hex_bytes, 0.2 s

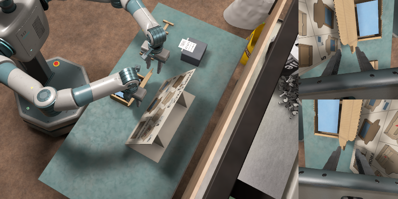R -68 1368 609, 3 100 4, 88 0 -47, 46. L 30 1369 793, -3 100 -5, -88 0 47, 47. Base. Camera 1539, 0 91 41, 100 -1 0

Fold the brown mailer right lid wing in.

81D75D8C2800800800A367E689F8CC7FE7FF80EA18800800800
